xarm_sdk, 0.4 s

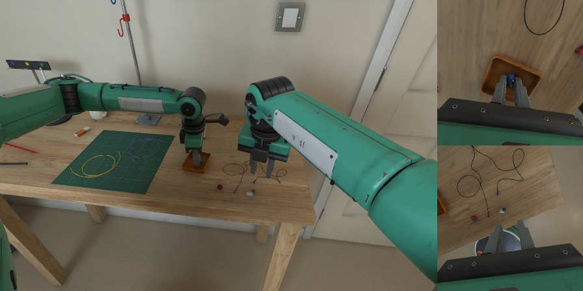R 617 73 118, 11 6 -99, 50 -87 0, 28. L 569 306 17, 1 -1 -100, -61 -79 0, 15. Camera 280 -197 513, 48 64 -60, 80 -60 0
right.set_servo_cartesian([616.6, 73.4, 118.2, -179.9, -7.2, 30.0])
right.set_gripper_position(217)
left.set_servo_cartesian([569.2, 306.0, 17.1, 180.0, -0.5, -37.7])
left.set_gripper_position(114)

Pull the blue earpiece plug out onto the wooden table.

right.set_servo_cartesian([612.8, 68.8, 123.3, -179.9, -6.8, 29.9])
left.set_servo_cartesian([569.1, 305.9, 17.0, 180.0, -0.6, -37.7])
left.set_gripper_position(1)
